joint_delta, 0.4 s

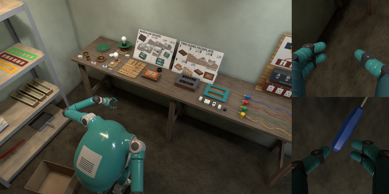R joints -18 30 -21 106 -3 -37 20, 6 -299 143, 1 1 -100, 97 24 1, 36, tips 0 -27 146, 12 26 147, -12 26 147. L joints 20 71 32 144 67 -65 74, 499 273 592, 63 -36 -69, -75 -51 -42, 50, tips 0 34 145, 12 -33 146, -12 -33 147. Torso joints 95. Base. Camera -511 -703 2171, 58 35 -73, 52 -86 0

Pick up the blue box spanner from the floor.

R475394593494565500625501t500499500i500501500m500500500 L500500500500500500500499t500499500i500500500m500500500
